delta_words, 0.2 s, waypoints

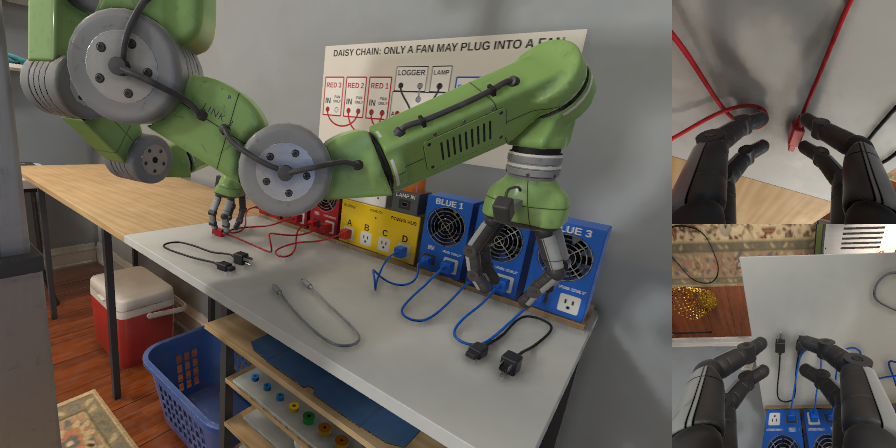R 249 191 476, 6 100 6, -76 0 65, 36, tips 18 -26 146, 18 26 147, -18 26 147, -18 -26 146. L -286 314 1063, -13 99 4, -27 0 -96, 34, tips 18 25 146, 18 -25 146, -18 -25 147, -18 26 146. Base. Camera 344, 2 26 97, 100 -9 0

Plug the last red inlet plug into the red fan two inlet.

R right 0 tipaway 0 open 1t500499500i500500500m500500500r500500500 L away 2 tipaway 0 close 1t500501500i500499500m500500500r500500500 B500500500
